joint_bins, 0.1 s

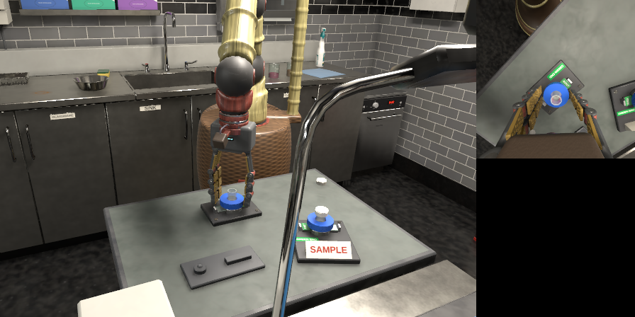R joints 7 13 35 84 0 48 -167, 612 -68 50, 0 -1 -100, 32 95 0, 62. Torso joints 208. Base. Camera 1378 -98 486, -91 5 -41, 4 100 3

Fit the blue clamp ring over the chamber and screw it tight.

128 128 128 128 128 128 128 91 128 128 128 128
